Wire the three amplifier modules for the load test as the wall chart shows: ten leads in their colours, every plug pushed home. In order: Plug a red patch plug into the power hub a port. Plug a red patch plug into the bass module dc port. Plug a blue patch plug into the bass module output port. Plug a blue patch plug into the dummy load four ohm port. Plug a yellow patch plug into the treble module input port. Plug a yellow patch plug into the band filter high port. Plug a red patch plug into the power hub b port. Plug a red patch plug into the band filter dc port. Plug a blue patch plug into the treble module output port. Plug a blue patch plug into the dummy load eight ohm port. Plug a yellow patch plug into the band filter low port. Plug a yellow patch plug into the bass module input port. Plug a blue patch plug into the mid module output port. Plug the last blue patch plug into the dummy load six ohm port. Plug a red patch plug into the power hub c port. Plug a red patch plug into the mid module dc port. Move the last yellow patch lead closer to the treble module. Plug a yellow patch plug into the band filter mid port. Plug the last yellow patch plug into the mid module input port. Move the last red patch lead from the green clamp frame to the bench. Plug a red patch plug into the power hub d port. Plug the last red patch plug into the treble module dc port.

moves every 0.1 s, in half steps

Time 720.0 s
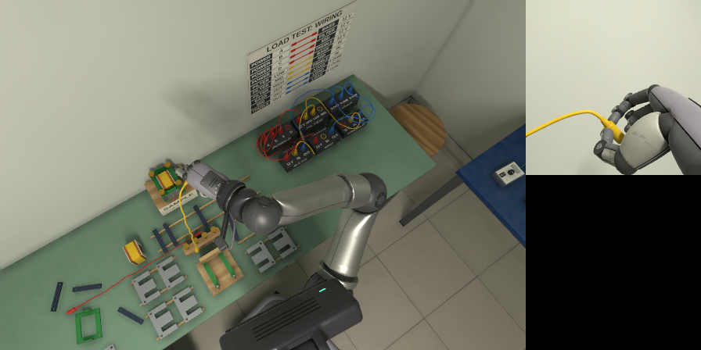C567 R461681324451576543435435540001t516529590i517547591m505538553r491536547e559698323

hold
hold
hold
hold
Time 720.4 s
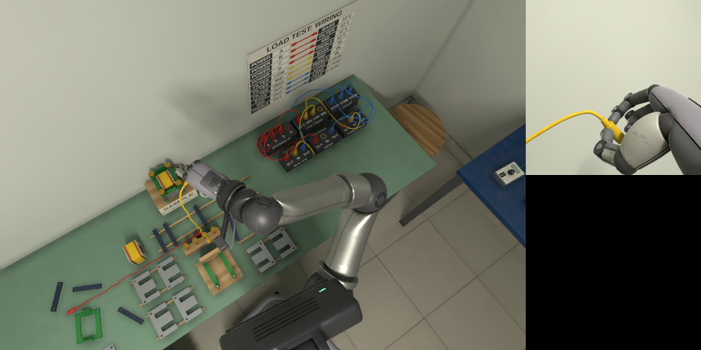C567 R461681324451576543435435540001t516529590i517547591m505538553r491536547e559698323

hold
hold
hold
hold
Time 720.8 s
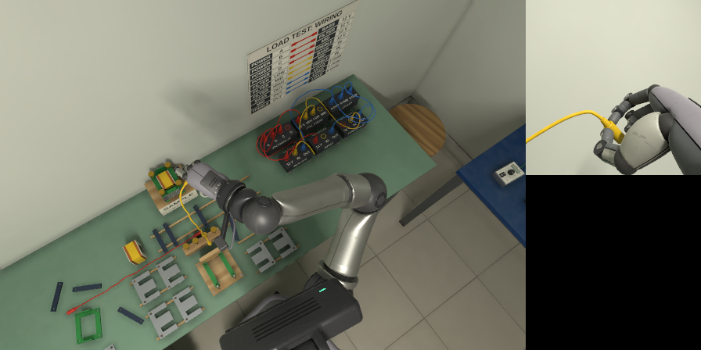C567 R461681324451576543435435540001t516529590i517547591m505538553r491536547e559698323

hold
hold
hold
hold
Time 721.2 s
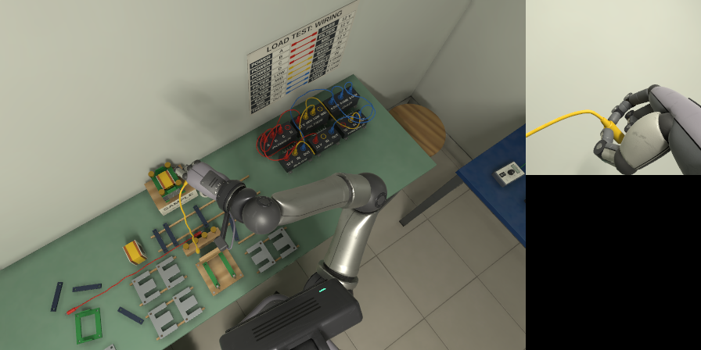C567 R461681324451576543435435540001t516529590i517547591m505538553r491536547e559698323

hold
hold
hold
hold
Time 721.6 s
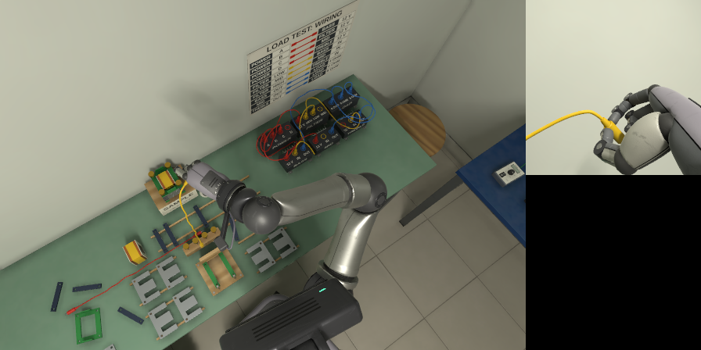C567 R461681324451576543435435540001t516529590i517547591m505538553r491536547e559698323

Rt502508496
hold
hold
hold
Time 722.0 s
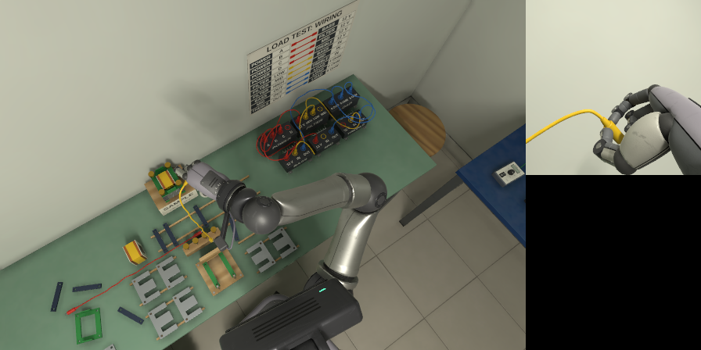C567 R461681324451576543435435540001t516529590i517547591m505538553r491536547e559698323

hold
hold
hold
hold
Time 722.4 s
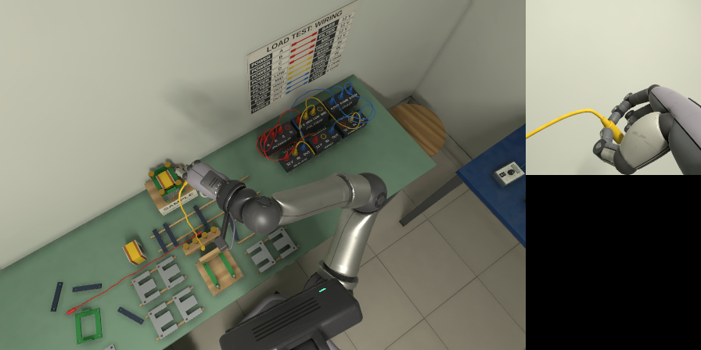C567 R461681324451576543435435540001t517529590i517547591m505538553r491536547e559698323

hold
hold
hold
hold
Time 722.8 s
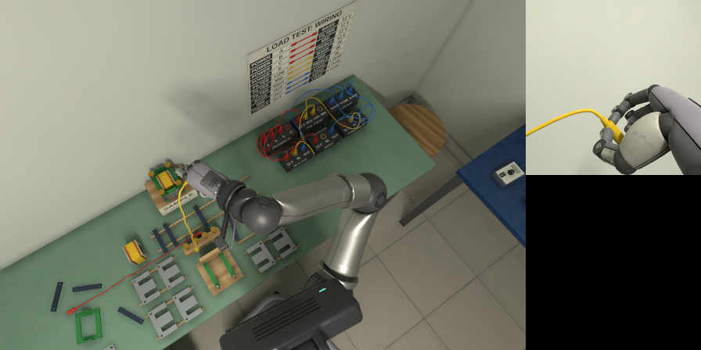C567 R461681324451576543435435540001t517529590i517547591m505538553r491536547e559698323

hold
B500499500
B499495500
R498500498 B497487500
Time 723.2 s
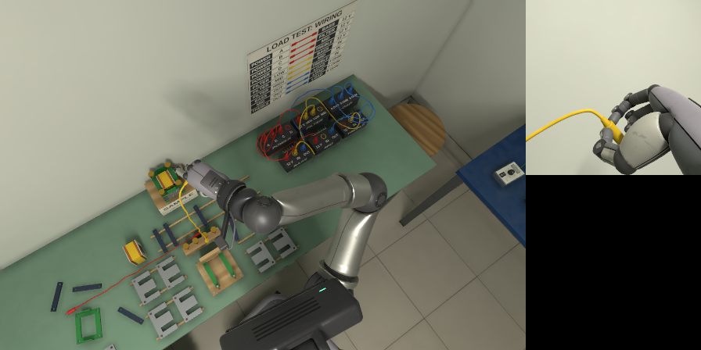C567 R461681324451576543435436540001t517529590i517547591m505538553r491536547e560698323

B494477500
B492467500
B490459499
B488451499
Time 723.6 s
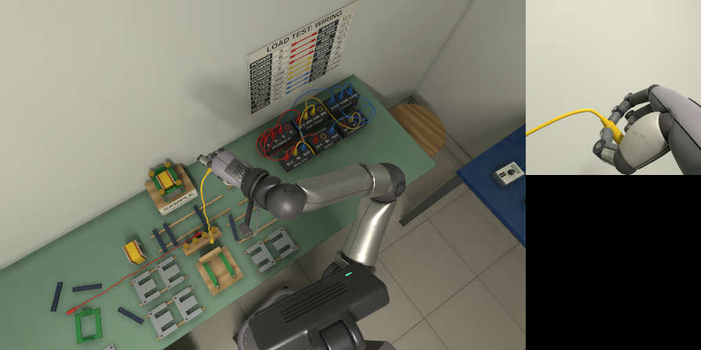C567 R475681332451576543435436540001t517529590i517547591m505538553r491536547e571698329

B486445500
B485440500
B485436499
B484432499
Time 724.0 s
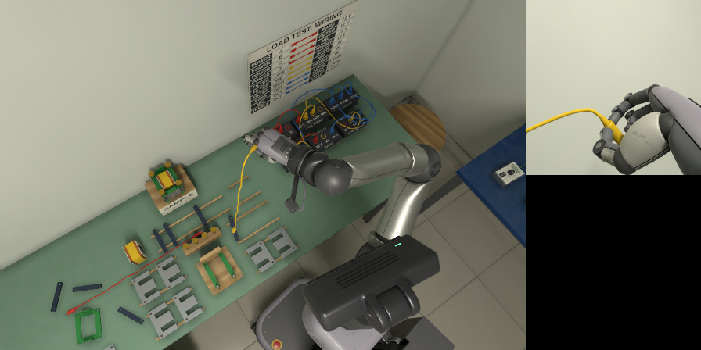C567 R498681345451576543435435540001t517529590i517547591m505538553r491536547e594698342

B483430500
B483430500
B483432499
B484434499
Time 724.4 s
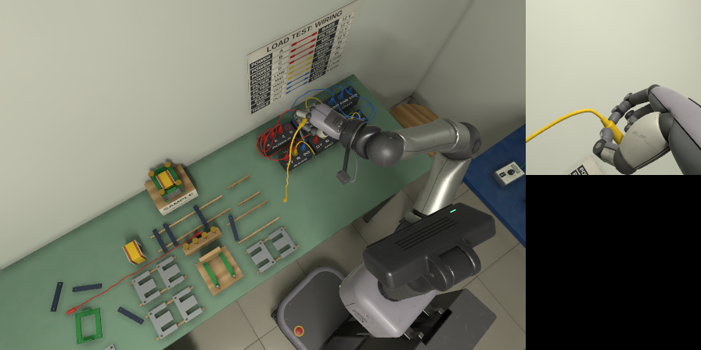C567 R525681360451576543435435540001t517529590i517547591m505538553r491536547e620698357

B485437500
B486442500
B487448499
B489455499
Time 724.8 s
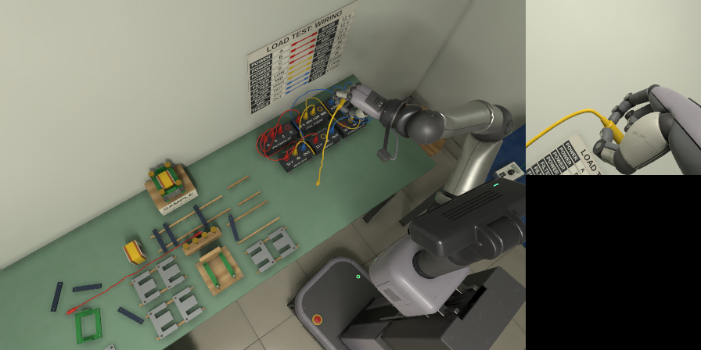C567 R546681373451576543435435541001t517529590i517547591m505538553r491536547e642698369

B491462500
B493471500
B495481500
B498490500
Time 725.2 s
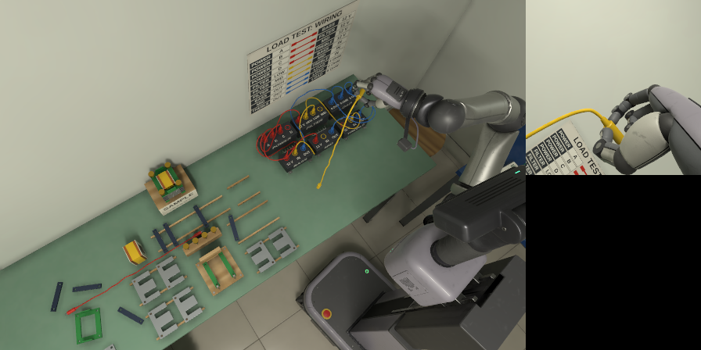C567 R556681378451576543435435541001t517529590i517547591m505538553r491536547e653698376

hold
hold
hold
hold
